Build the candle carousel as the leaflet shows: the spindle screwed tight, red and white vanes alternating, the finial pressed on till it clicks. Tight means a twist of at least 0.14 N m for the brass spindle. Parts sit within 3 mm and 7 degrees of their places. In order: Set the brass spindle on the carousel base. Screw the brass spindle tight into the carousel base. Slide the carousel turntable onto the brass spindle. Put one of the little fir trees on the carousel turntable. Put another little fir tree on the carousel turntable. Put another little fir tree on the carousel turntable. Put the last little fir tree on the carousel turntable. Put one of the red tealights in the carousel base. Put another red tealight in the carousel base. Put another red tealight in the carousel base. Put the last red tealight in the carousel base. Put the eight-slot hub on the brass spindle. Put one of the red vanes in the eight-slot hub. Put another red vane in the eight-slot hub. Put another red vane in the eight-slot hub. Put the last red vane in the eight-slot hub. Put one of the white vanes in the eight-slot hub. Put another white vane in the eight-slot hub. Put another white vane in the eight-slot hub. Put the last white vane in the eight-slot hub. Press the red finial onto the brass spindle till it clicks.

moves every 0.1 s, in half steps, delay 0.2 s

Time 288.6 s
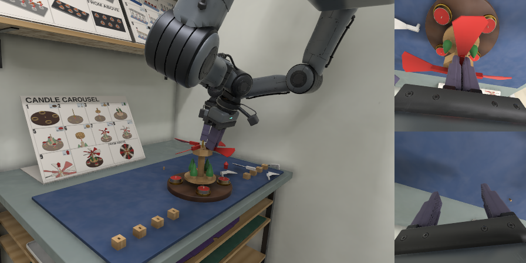C511 R513561526483598501493500400074e591492473 L516550448475594521438501422007e496488357

hold
hold
L500500500500500500510
L500500500500500500508
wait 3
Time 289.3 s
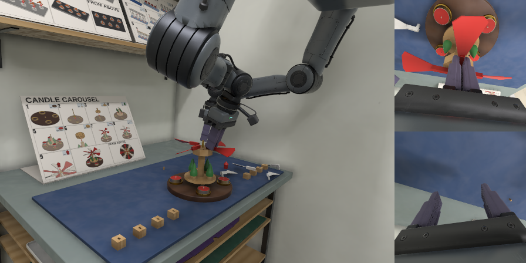C511 R513561526483598501493500400074e591492473 L516550448475595521438501422007e496488357

hold
hold
hold
R521492497500506498460 L496480499
R549488493503516497460 L483462492
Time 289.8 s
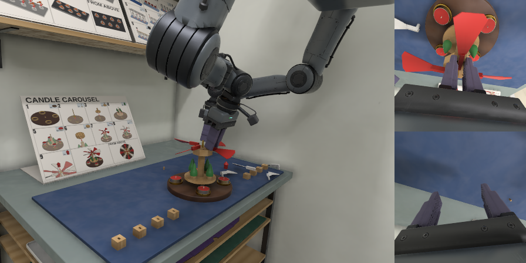C511 R513561526483598501493500400074e591492473 L516550448475595521438501422015e496488357

R581498487504524493460 L452472470497500497500
R603510482506532491500 L413492452495500495500
R614516480507536489461 L396504444495500495500
R618518479507536489500 L392504443495500495500e530504470
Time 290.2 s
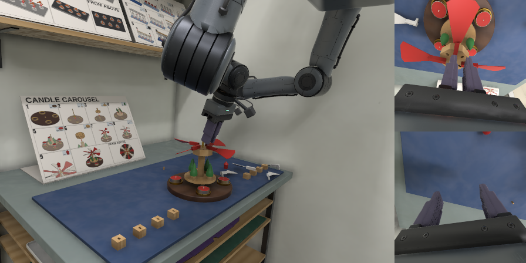C511 R523560525486599505482502402061e599494468 L510545445476595520438501422015e503491351

R617516483507536489500 L392504443493500494500
R618516481507538489500 L392504443493500496500e542510506
R620516482507538489500 L394506444493500496500e549512520
R620516480507536489500 L394508444495500495500e546514538
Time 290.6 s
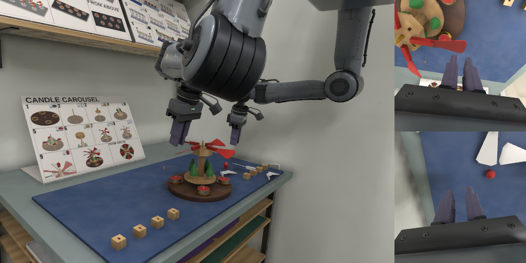C511 R549563520496599512456510411022e620495459 L487546432481597517438501422015e511493344

R615516483507536489500 L402518447495500495500e521508532
R605520482507532489500 L412528454495500497500e484498508
R579524488506524493500 L441536471496500499500
R550526496503514497500 L468540486498500501500
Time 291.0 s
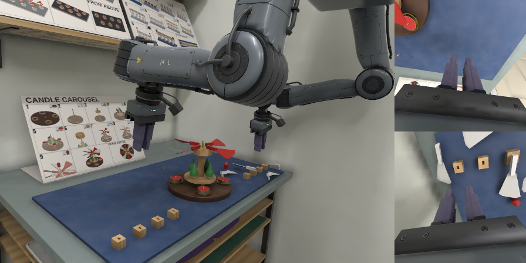C511 R575567516509598517434518428022e640490453 L464549420486598513437501422015e520495350

R525518500500506498500 L489528495
R506506501500502498500
L501500504
hold
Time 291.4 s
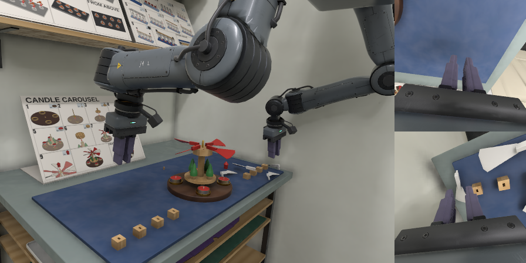C511 R588572514514597518426522437022e647486452 L455556415487599511437500422015e512493345

R500504498
R505526503
R512546509
R510546511 L500500500
